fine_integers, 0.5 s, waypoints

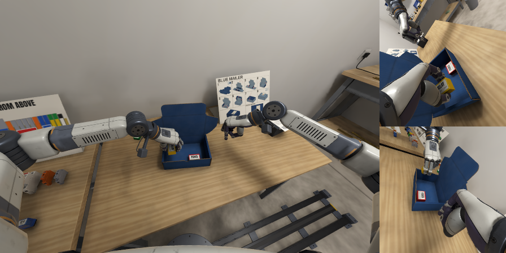R 517 -175 155, -6 19 -98, 42 89 14, 0, tips 21 44 80, 18 47 124, 6 43 74, -10 40 66, -22 39 60. L 482 83 114, 16 3 -99, -14 99 0, 31, tips 16 -22 124, 24 -68 125, 6 -68 125, -10 -42 56, -22 -42 51. Base. Head 0 45. Camera 132 -1 615, 71 0 -71, 0 -100 0
51694,-17550,15523,-6506,-29608,-2570,0,2080,4388,8027,1766,4741,12444,598,4318,7440,-1005,4004,6647,-2230,3857,6001,48154,8336,11403,-2140,29720,235,3069,1568,-2243,12448,2370,-6833,12504,634,-6791,12535,-1002,-4200,5622,-2176,-4172,5072,0,0,0,-13,7856

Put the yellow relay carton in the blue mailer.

51663,-17525,15534,-6508,-29608,-2580,0,2079,4397,8006,1750,4761,12437,598,4317,7430,-1003,4005,6637,-2187,3860,6048,47771,5651,3983,-1375,29791,107,1567,1641,-4304,11937,2268,-5927,12258,630,-5758,12217,-1052,-4152,5684,-2137,-4174,5057,-1,7,0,-20,7854
